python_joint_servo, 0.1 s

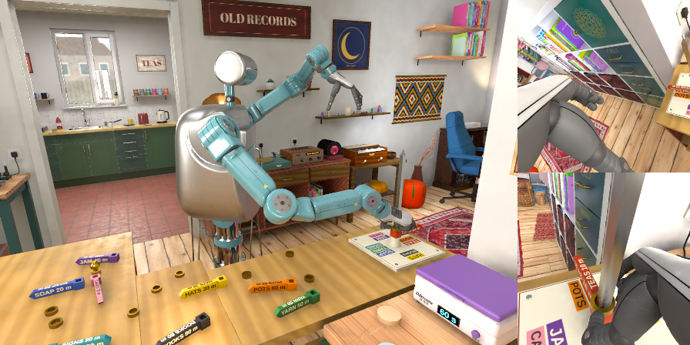R joints 44 21 -33 69 37 -47 45, 649 -168 68, 14 53 -83, 97 -25 0, 18, tips 16 21 106, 18 64 108, 6 44 65. L joints 125 22 -81 91 84 -97 68, 485 69 482, 0 0 -100, -100 0 0, 96, tips 15 12 123, 21 -106 124, 4 -106 125. Torso joints 383. Base. Camera 295 -1192 559, -12 96 -26, 99 12 -3
right.servo_j([0.767, 0.373, -0.572, 1.198, 0.653, -0.825, 0.792])
right.gripper.move(0.018)
right.move_thumb(0.016, 0.021, 0.106)
right.move_index(0.018, 0.064, 0.108)
right.move_middle(0.006, 0.044, 0.065)
left.servo_j([2.174, 0.391, -1.408, 1.587, 1.465, -1.691, 1.181])
left.gripper.move(0.096)
left.move_thumb(0.015, 0.012, 0.123)
left.move_index(0.021, -0.106, 0.124)
left.move_middle(0.004, -0.106, 0.125)
torso.move(0.383)
base.move(0.000, 0.000, 0.000)

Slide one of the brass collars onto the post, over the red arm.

right.servo_j([0.770, 0.377, -0.569, 1.215, 0.650, -0.843, 0.801])
right.gripper.move(0.025)
right.move_thumb(0.014, 0.016, 0.107)
right.move_index(0.017, 0.071, 0.108)
right.move_middle(0.006, 0.044, 0.066)
